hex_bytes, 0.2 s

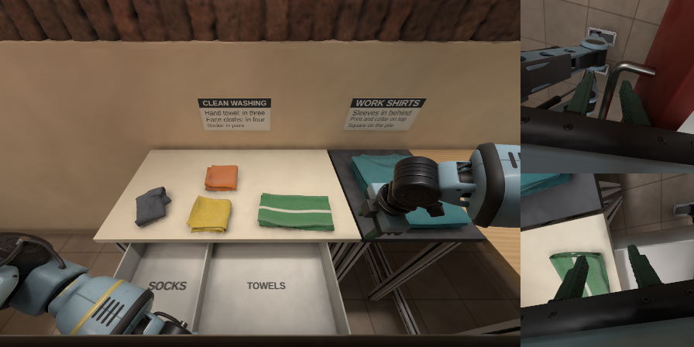R 286 470 291, 0 98 18, 0 18 -98, 55. L -160 674 3, 1 99 -15, 1 15 99, 36. Base. Head 0 44. Camera 1411, 0 69 72, 100 0 0

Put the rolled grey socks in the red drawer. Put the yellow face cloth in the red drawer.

8008008008008008008117FA7FA62493981A7F9ABC800800800800800
